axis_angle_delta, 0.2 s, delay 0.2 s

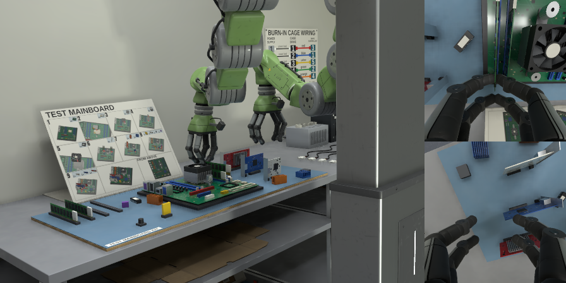R 492 -334 979, 0 0 -100, 25 97 0, 56, tips 19 -36 146, 18 36 147, -18 36 147, -18 -36 147. L 576 -99 935, 7 7 -99, -2 100 7, 0, tips 18 6 146, 18 -7 146, -18 -5 145, -18 5 145. Base. Camera -613 969 1258, 72 -68 -16, -69 -72 -4

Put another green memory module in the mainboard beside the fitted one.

right position: 0.0 0.0 0.0; gripper: 5.6; thumb: 0.0 0.0 0.0; index: 0.0 0.0 0.0; middle: 0.0 0.0 0.0; ring: 0.0 0.0 0.0
left position: 0.0 0.1 -0.3; rotation: -0.76 -0.62 -0.18 0.4; thumb: 0.0 -1.6 -0.9; index: 0.0 2.4 -1.4; middle: 0.0 2.2 -1.3; ring: 0.0 -2.2 -1.3
base: 0.0 0.0 0.0
